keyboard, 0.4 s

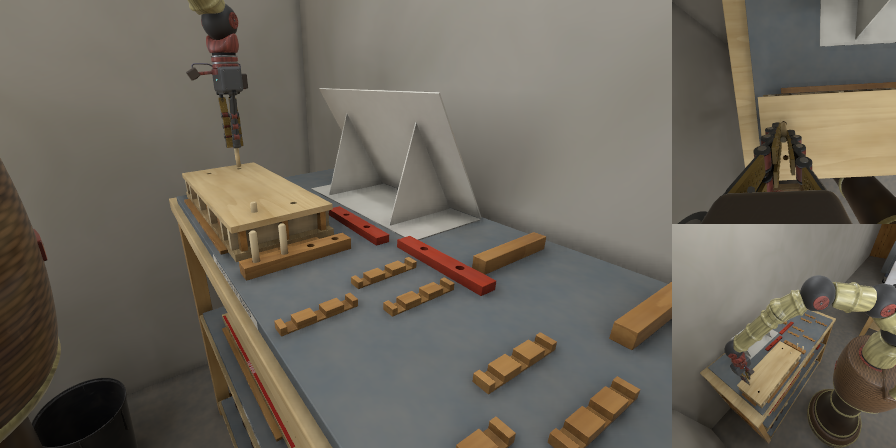R -273 158 978, -1 100 0, 51 0 -86, 9. Base. Camera 321, -1 38 92, 100 3 0

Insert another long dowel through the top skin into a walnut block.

> d1 f12 w1 x9
